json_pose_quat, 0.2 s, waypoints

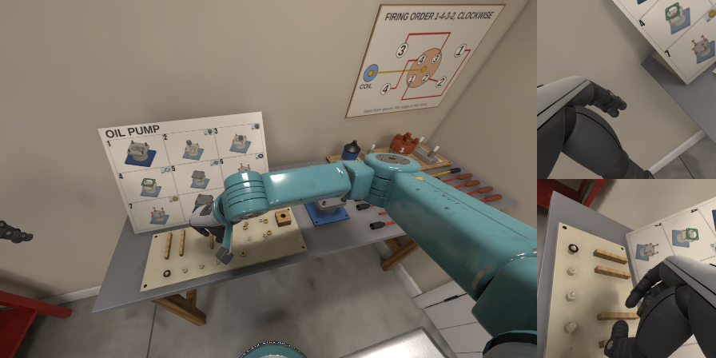R 417 59 56, 0 -1 -100, 61 79 -1, 11, tips 18 28 107, 17 65 108, 7 44 74. L 399 410 151, 0 0 -100, -100 0 0, 96, tips 15 12 123, 21 -106 124, 4 -106 125. Base. Head -14 44. Camera 170 -20 481, 69 -18 -70, -25 -97 0
{"right": {"position": [0.417, 0.059, 0.056], "rotation": [0.000, 0.321, 0.947, -0.003], "gripper": 0.011, "thumb": [0.018, 0.028, 0.107], "index": [0.017, 0.065, 0.108], "middle": [0.007, 0.044, 0.074]}, "left": {"position": [0.399, 0.410, 0.151], "rotation": [0.001, -0.708, 0.707, 0.000], "gripper": 0.096, "thumb": [0.015, 0.012, 0.123], "index": [0.021, -0.106, 0.124], "middle": [0.004, -0.106, 0.125]}, "base": [0.000, 0.000, 0.000], "head": [-0.249, 0.775]}

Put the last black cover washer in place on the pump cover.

{"right": {"position": [0.399, 0.118, 0.048], "rotation": [0.000, 0.327, 0.945, -0.001]}, "left": {"position": [0.398, 0.410, 0.151], "rotation": [0.000, -0.707, 0.707, 0.000]}}
